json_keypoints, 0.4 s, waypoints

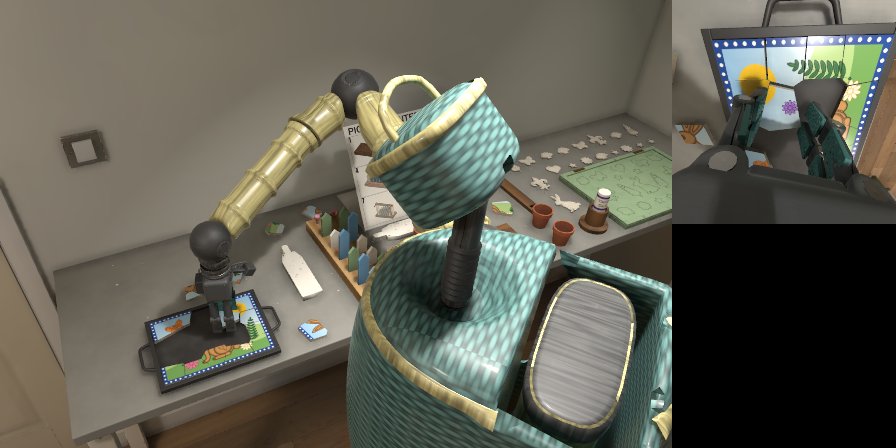R 591 -80 47, 0 0 -100, -57 82 0, 51. Base. Camera -81 582 1057, 38 -68 -63, -87 -48 -1
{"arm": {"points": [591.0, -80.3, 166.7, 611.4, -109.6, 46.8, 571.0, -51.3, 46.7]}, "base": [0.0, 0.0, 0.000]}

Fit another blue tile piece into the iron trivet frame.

{"arm": {"points": [590.6, -79.9, 159.8, 608.2, -105.2, 39.8, 573.3, -54.8, 39.7]}, "base": [0.1, 0.0, 0.000]}
